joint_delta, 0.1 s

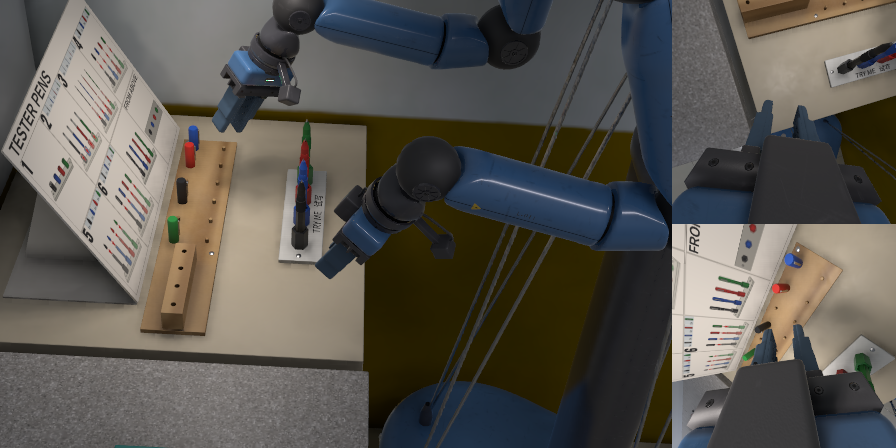R joints -7 -1 106 0 -78 59, 528 -160 980, 46 6 -89, -69 -61 -39, 25. L joints -1 -29 133 12 -76 -24, 353 164 1005, 45 -22 -86, -43 -90 0, 30. Torso joints 828. Base. Camera 358 1171 1943, 0 -75 -66, -100 -4 5

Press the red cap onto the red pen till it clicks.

R499582391461454391500 L500499501500500500500 B500500500
